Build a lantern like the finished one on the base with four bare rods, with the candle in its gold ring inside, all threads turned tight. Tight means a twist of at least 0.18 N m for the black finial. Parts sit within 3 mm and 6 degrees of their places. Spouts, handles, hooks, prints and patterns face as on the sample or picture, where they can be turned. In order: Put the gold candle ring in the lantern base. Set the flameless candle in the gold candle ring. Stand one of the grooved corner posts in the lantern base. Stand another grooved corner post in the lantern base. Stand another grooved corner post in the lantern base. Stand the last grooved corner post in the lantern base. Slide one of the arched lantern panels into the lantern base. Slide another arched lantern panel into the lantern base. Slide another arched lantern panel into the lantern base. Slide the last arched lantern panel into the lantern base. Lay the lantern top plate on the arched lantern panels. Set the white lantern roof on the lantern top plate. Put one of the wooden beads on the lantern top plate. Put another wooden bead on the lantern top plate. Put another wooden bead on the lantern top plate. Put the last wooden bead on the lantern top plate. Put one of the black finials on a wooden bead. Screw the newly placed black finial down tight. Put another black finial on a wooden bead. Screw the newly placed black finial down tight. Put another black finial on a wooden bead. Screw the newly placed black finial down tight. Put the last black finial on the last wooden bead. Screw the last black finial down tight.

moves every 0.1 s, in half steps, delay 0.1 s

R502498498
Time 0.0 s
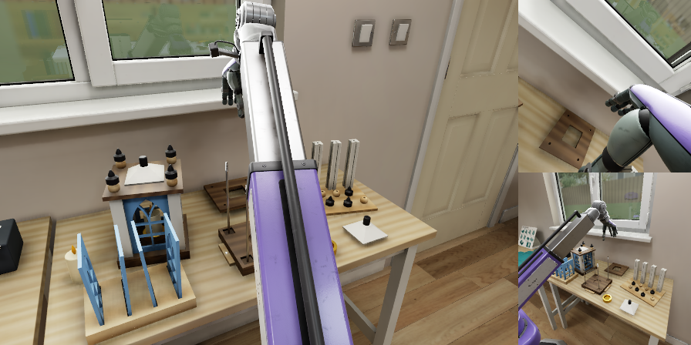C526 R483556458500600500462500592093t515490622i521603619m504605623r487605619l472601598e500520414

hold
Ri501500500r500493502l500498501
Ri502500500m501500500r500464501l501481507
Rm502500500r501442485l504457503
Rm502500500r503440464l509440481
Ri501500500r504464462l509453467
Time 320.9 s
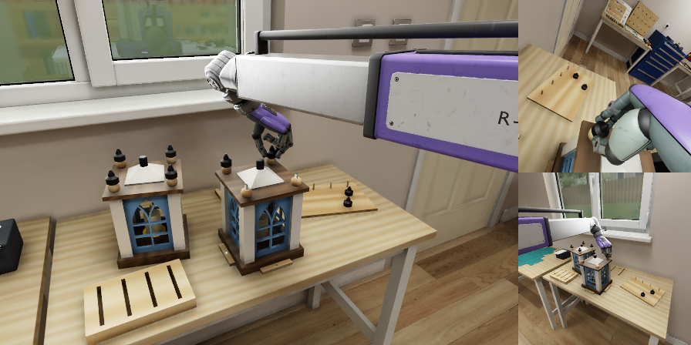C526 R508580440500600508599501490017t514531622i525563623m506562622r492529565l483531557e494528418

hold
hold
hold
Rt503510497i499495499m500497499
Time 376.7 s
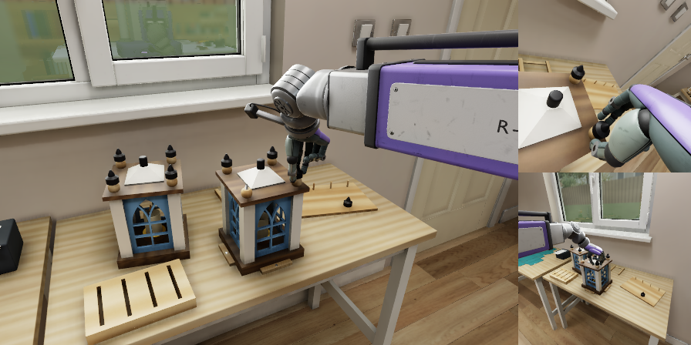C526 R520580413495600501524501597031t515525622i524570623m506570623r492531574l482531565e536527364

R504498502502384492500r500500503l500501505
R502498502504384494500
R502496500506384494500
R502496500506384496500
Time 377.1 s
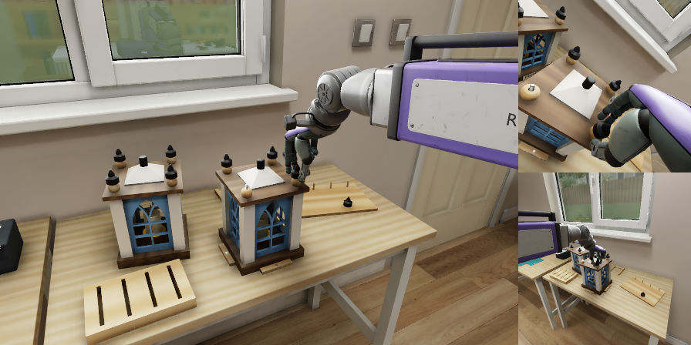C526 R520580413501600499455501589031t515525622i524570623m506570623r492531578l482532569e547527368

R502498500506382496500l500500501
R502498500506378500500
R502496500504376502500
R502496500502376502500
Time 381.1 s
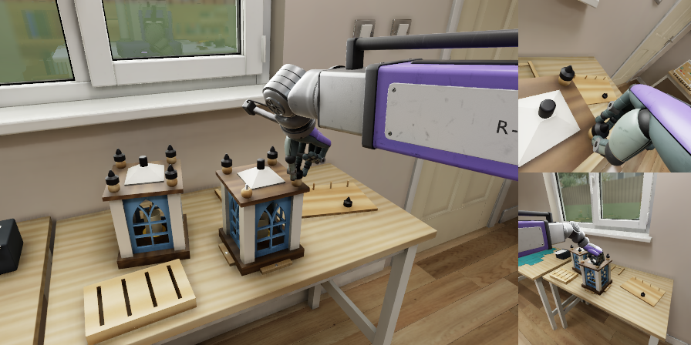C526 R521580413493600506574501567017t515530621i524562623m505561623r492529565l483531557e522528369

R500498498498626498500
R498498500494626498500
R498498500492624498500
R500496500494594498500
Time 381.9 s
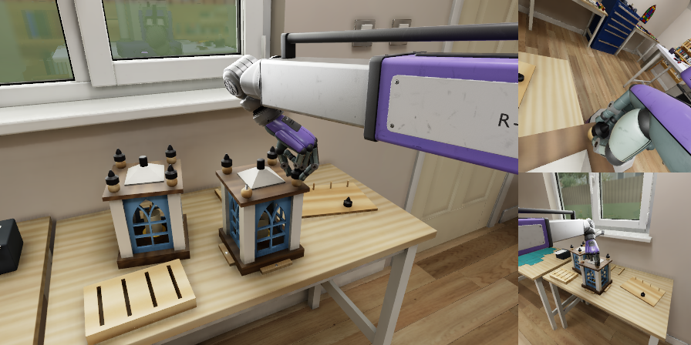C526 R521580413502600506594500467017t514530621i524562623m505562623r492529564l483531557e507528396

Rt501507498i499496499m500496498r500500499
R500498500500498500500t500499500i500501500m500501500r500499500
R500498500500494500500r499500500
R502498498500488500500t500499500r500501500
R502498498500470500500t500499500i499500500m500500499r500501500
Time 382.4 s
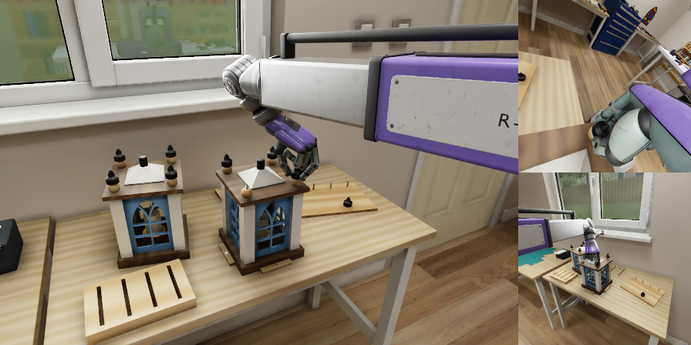C526 R520580413502600506596500471020t514529622i525564623m505563623r492529565l483531557e507528395

R502498498502450500500t500498500i500501500m500501500r500500499
R504498498504422500500t500495500i500506500m500506500r500500501l500500501
R504498500504400500500i500509500m501507500r500501506l500499505
R504498500504386500500t501498500i499505499r500501507l500499507
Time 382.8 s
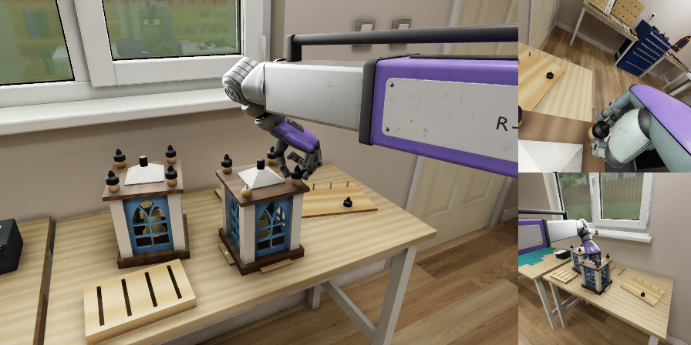C526 R520580413498600507598500519030t514525622i524570624m505569623r492529567l483531558e511528381

R504498498502384500500i499501499m501502500r500501504l500500506
R504498498500384500500i500498500r499501503l500501504
R504498500500384500500m500499500r499501503
R504498500500382498500r500501503l500501502
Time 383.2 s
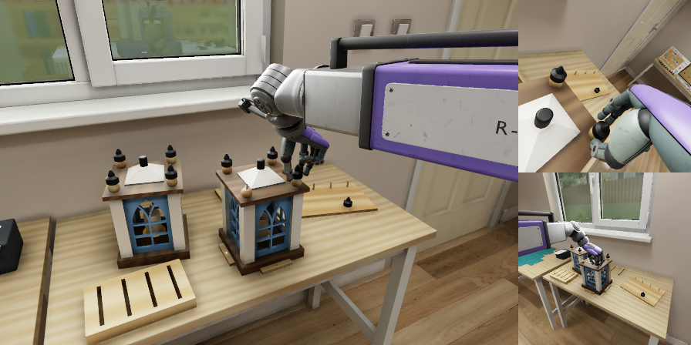C526 R520580413494600504563501577031t515525622i524571623m506571623r491530573l482531564e522528369

R504496500500384496500r500501503l500501502
R502496500500384494500l500501502
R502498502502384494500r500500502l500501505
R502498502504382494500
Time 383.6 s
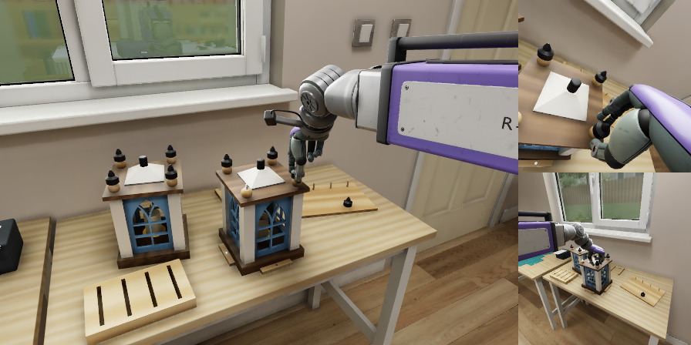C526 R520580413499600499479501598031t515525622i524570623m506570623r491531577l482532568e543527366

R502498500504384494500r500500501l500500502
R502496500506384494500l500500501
R502496500506384496500l500500501
R502496500506382500500
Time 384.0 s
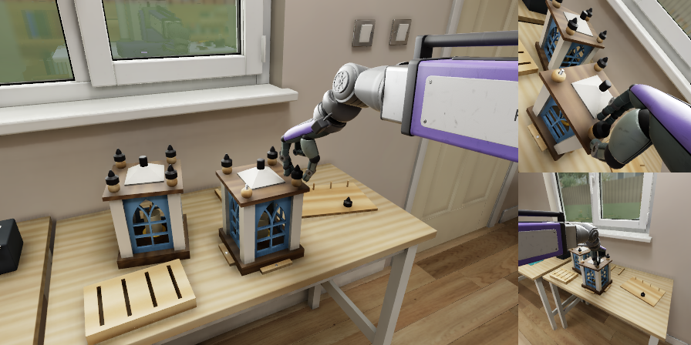C526 R521580413504600504416501554031t515525622i524570623m506570623r491531578l482532570e554527376

R500498500504382502500
R502498500504382502500
R502498500502388502500
R504496500500426502500
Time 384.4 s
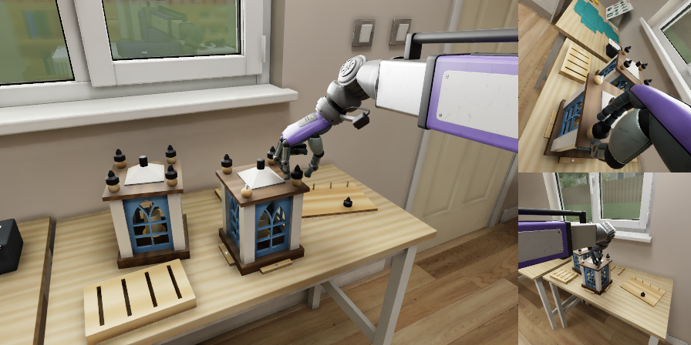C526 R521580413499600509402501478031t515525622i524570623m506570623r491531578l482532570e555527395

R502496500498468502500
hold
hold
hold
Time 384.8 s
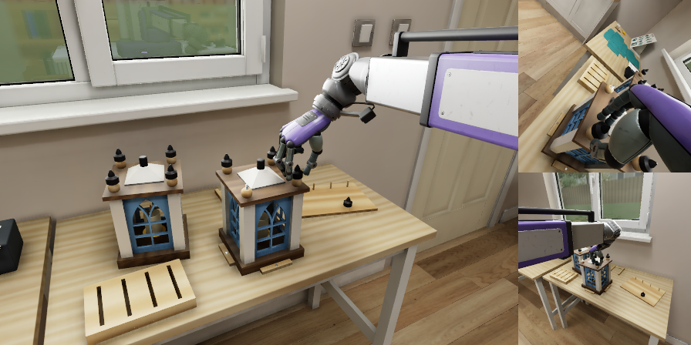C526 R521580413497600508406500465031t515525622i524570623m506570623r491531578l482532570e555527399

Rt500503500i500494500m500497500
Rt500504500i500493499m500495500
R502500498500502500500i500492499
Rt500504500i500494499m500495500
R504498500500504500500i500501500m500495500
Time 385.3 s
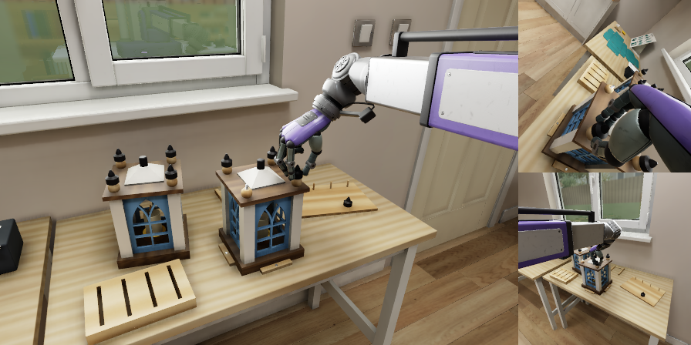C526 R520580413497600508406500465022t515528622i524564623m506566623r491531578l482532570e555527399

R504498500500510500500t500499500m500495500
R502498500498522500500t500503499i499498499m500499499
R502498498498538500500t501509497i499494499m500496497r500499496l501500498
R502498498498564500500t502516495i498491498m500492496l501499496
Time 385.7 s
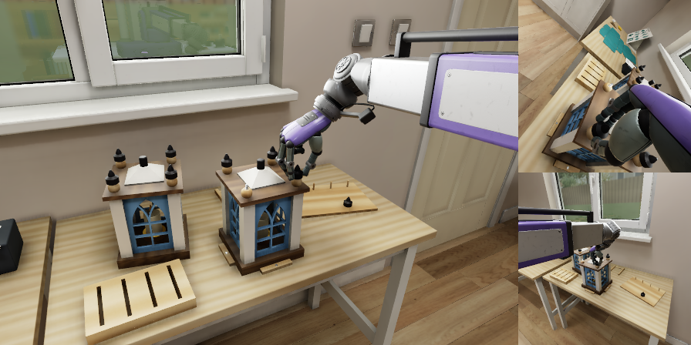C526 R521580413498600508404500472021t515528622i524565623m506563623r491531578l482532570e555527397

R500498498498588500500t502512497i499494499m500494498r500499496l502499496
R500498500496606500500t503512497i499493499m500493498r500499496l502499496
R502498500494616502500t503514495i499492498m500492497r500499496l501500496
R502498500494618504500t503516495i498491498r500499496l501499496
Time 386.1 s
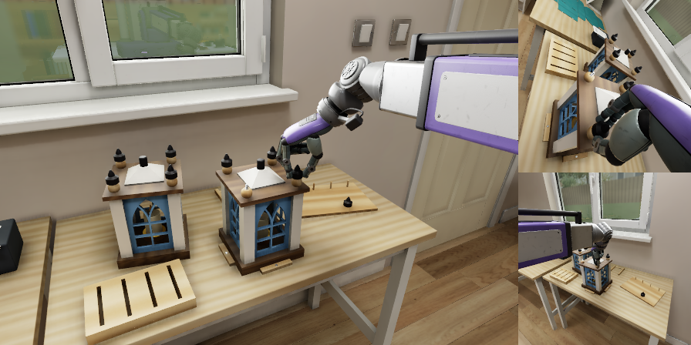C526 R521580413502600504407501536018t514530621i524563623m506563623r492530574l483531564e555527379

R502498500496616506500r500499496l501499496
R502498498498614508500i498490498r500499496l501500496
R502498498498616508500r500499496
R502498498498616508500r500499496
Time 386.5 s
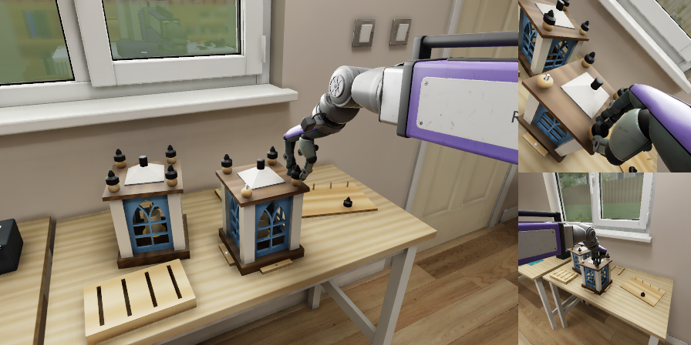C526 R521580413499600499460500592018t514531621i524564623m507563623r492529569l484530559e546527367

R502498498500620508500m499491497r500500496l500501499
R502498498502622506500
R502498498504622504500
R502498498504622502500t503516494m500492497r500500497
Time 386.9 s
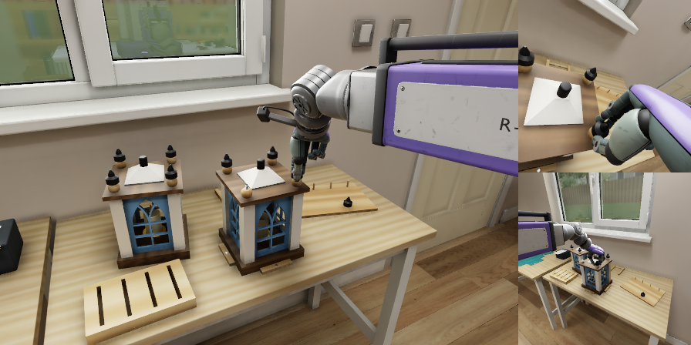C526 R521580413493600502538501592017t514531622i524563623m506562622r492529566l484531557e529527365

R500498498502622500500
R500498498500622500500
R498498500498622498500
R500498500496622498500
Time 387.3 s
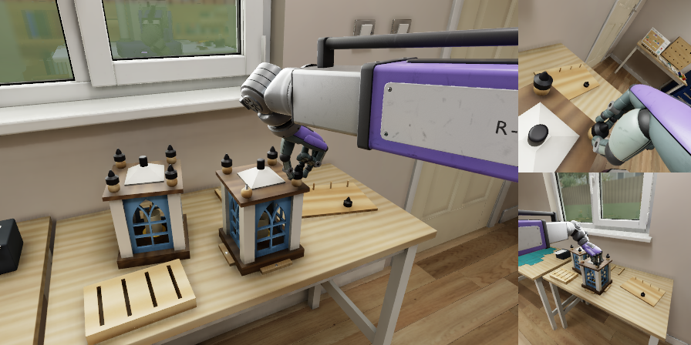C526 R521580413496600509594501534017t514530622i524563623m507562622r492529565l483531557e512528379

R500498502494618498500
R500498500494584498500t504517494i499492498m499494498
R500498500496542498500
R502498500
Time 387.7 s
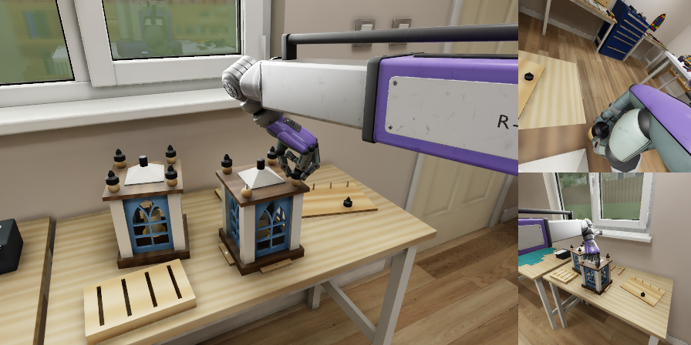C526 R521580413502600507595500469017t514530622i524562623m506562622r492529565l483531557e507528395

Rt504512496i499494499m500496499
Ri499495499
hold
R502498500t503510497i499495499m500497499
Rt501504499i499498500m500499500r500500499l500499500
R502498500500498502500t500499500i500499500m500501500r500500499l500500499
R502498500500494502500i500501500r499500500l500501500
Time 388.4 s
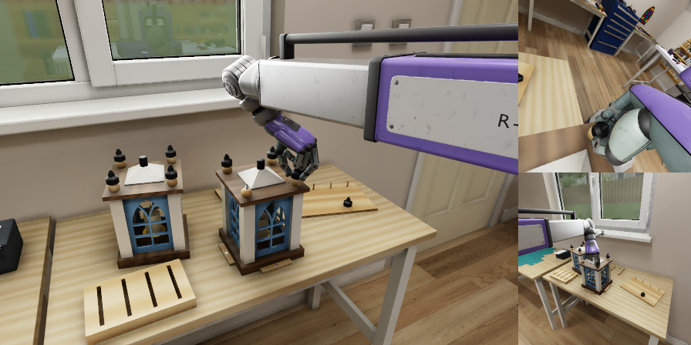C526 R521580413503600506594500467019t514529622i524563623m506563623r492528565l483531556e507528396

R502498500500490500500t500499500r500500501l500500501
R502498498502474500500t500499500i500501500m500501500r500500501
R502498498502456500500t500498500i500502500m500502500r501500500
R504498498504424500500t500495500i500506500m500506500r500500502l500500502
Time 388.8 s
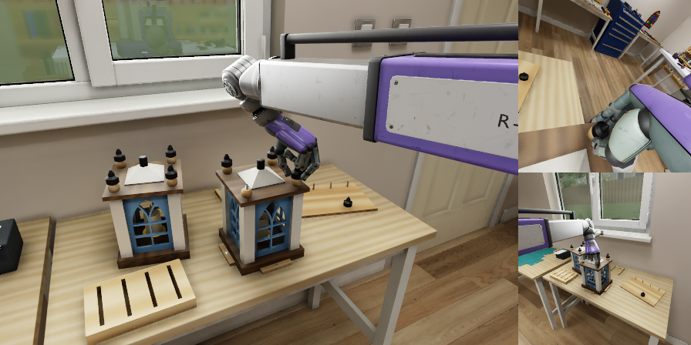C526 R520580413501600507598500479022t514528622i524565623m506565623r492528566l483531557e507528391

R504498500504398500500t501497500i500507499r500500503l500500506
R506498498504380500500t501499500i500504499r499502506l500499507
R504498498502374500500i499500500r499502506l499501506
R504498498500372500500r499502506l500501504
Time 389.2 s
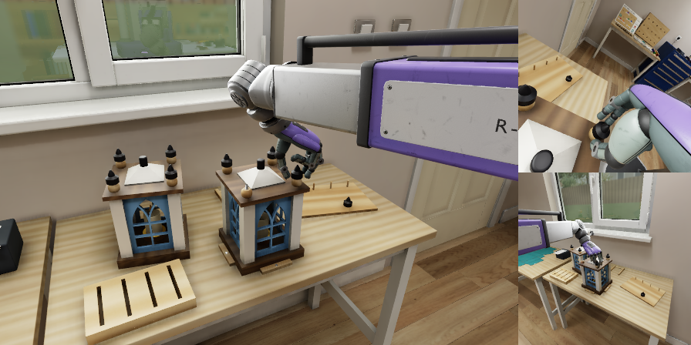C526 R521580413496600507589500546031t515525622i524571623m506570623r492529571l483530563e518528372

R504498500498372498500r500500504
R502496500498372496500r500501503l500501502
R502496500500374496500r500501503l500501505
R502496500502378494500
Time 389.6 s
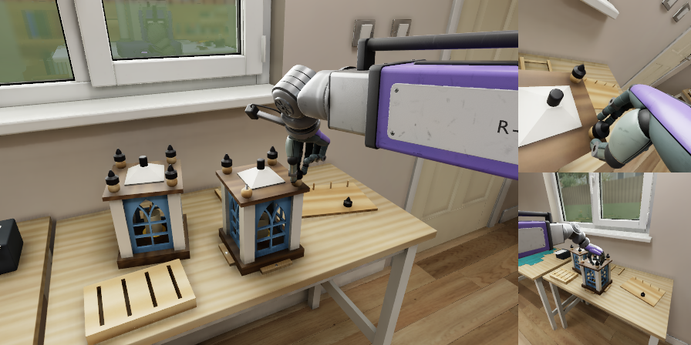C526 R520581413496600500521501598030t515525622i523570623m506570623r492531576l482532566e537527365

R504498502502382494500
R502498502504386494500
R502498500506386496500l500500501
R502496500506384496500
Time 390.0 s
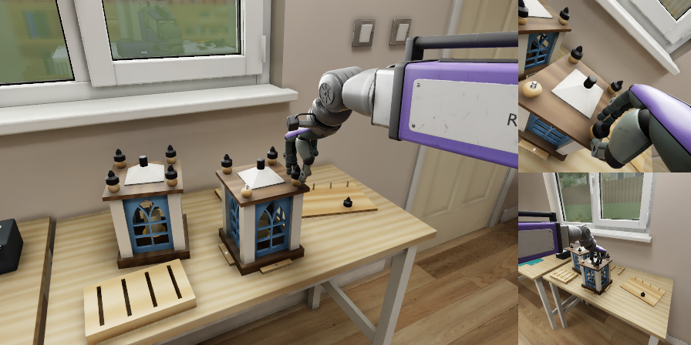C526 R521581413502600500444501583030t515525622i523570623m506570623r491532579l482532570e550527371

R502496500506380498500
R500496500506398500500
R500496500504440502500
R502496500500478502500
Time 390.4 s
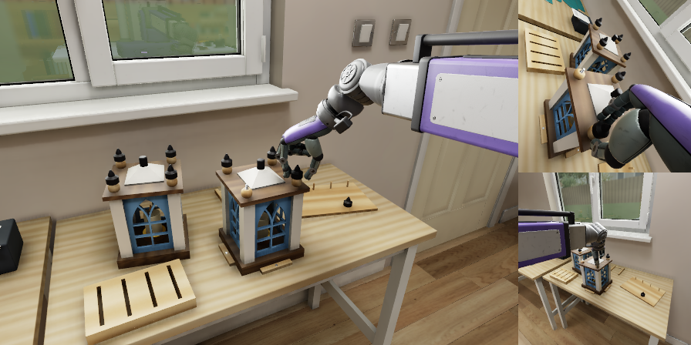C526 R521580413502600507403501525030t515525622i523570623m506570623r491532579l482532570e556527383

hold
R502498500
Ri500497500m500498500
Rt500504501i500493500m500494500
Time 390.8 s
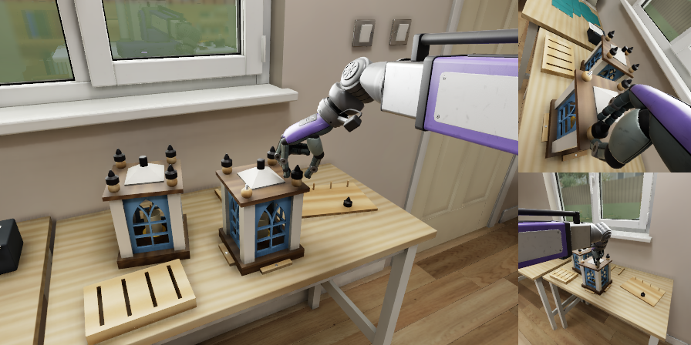C526 R521580413501600507402500521030t515525622i523570623m506570623r491532579l482532570e556527384

Ri500493500
R502500498500502500500t500505500i500493499m500494500
Rt500506500i500499500m500494500
R502498498500504500500t500501500m500494500
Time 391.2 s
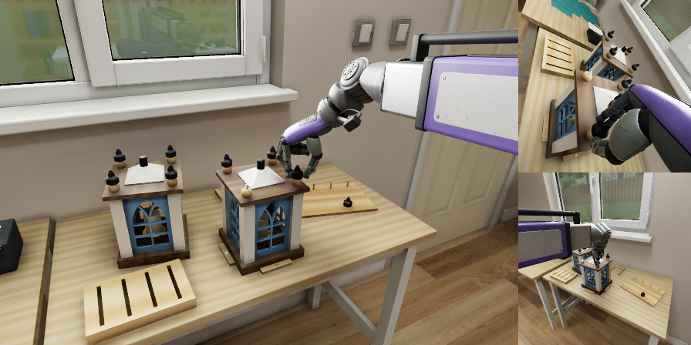C526 R521580413502600507402500522020t515529622i524564623m506564623r491532579l482532570e556527384

R502498500498508500500t501509497i499494499m500495498r500499498
R502500500498522502500t503520492i498487497m500491495r500499496l501499497
R502500500498536502500t504528487i498484495m499486492l501499496
R502498498496562502500t503521491i499488497m500490495r500499496l502499496
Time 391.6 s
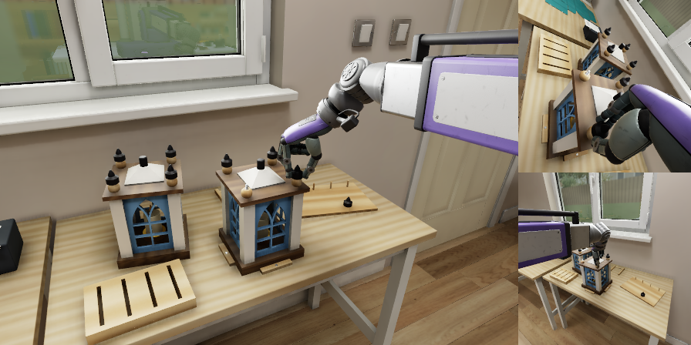C526 R521580413501600505405500532017t514531622i523563623m506562623r492531577l482531568e556527381

R502498500494584502500t504521492r500499496l502500496
R502498498494602504500t504524490i497486496m500489495r500499496l501500496
R502500498496610506500t505526489i497485496m499487494r500499496l501499496
R502500498498614508500r500499496l500499496
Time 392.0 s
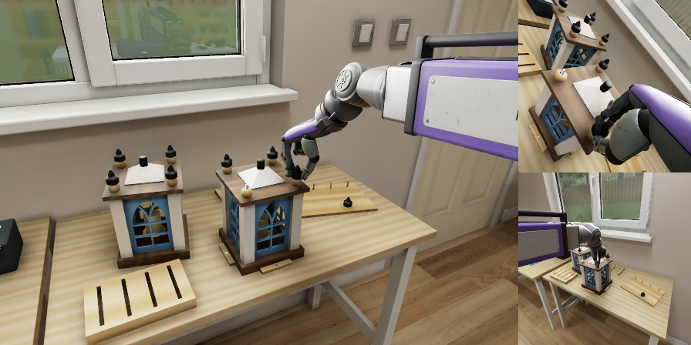C526 R521581413501600500438501579017t514531622i524563623m507562623r492530572l484531563e550527370

R502500498498614508500r500499496l500500497
R500498498500590506500t506526489r500499496l500500498
R500498498502548502500r500499496l500501498
hold
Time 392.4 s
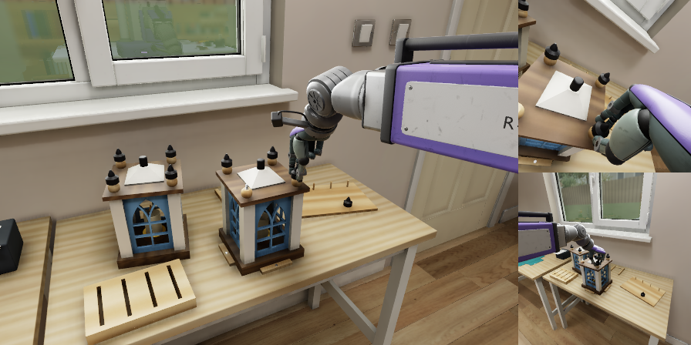C526 R521581413495600500500500600016t513531622i524562623m506562622r492528568l483530559e540528364

R502498500500502500500t507526488r500500496l500501499
hold
R502498500500506500500
R500498498500534502500
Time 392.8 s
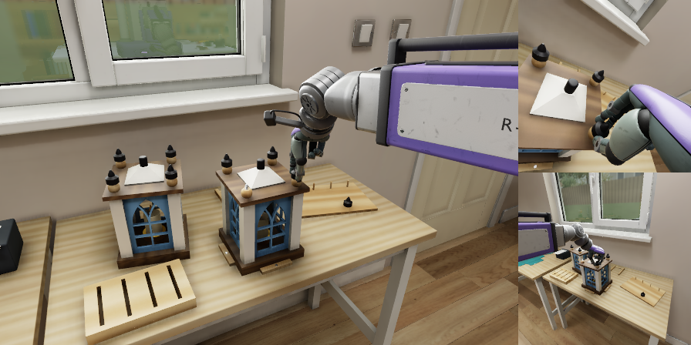C526 R521581413496600500503500600016t513531621i524562623m506562622r492528565l483531557e539528364

R500500498500562504500
R500498498502578506500t508526489i497485496r500501498
R502498498502576504500
R500498500502550502500
